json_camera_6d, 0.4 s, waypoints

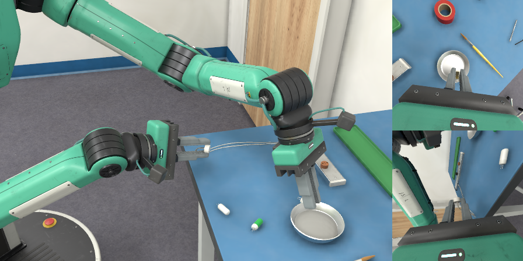R 13 36 875, 86 -2 51, -11 97 22, 16. L 212 127 775, 29 93 24, -61 37 -70, 11. Camera 610, 0 -82 -57
{"right": {"position": [0.013, 0.036, 0.875], "rotation": [0.501, 0.242, -0.831, -0.105, 0.970, 0.219], "gripper": 0.016}, "left": {"position": [0.212, 0.127, 0.775], "rotation": [0.740, -0.053, -0.671, -0.609, 0.371, -0.701], "gripper": 0.011}}

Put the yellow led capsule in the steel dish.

{"right": {"position": [0.013, 0.036, 0.875], "rotation": [0.501, 0.241, -0.831, -0.105, 0.970, 0.219], "gripper": 0.010}, "left": {"position": [0.231, 0.166, 0.782], "rotation": [0.694, -0.009, -0.720, -0.649, 0.423, -0.632], "gripper": 0.008}}
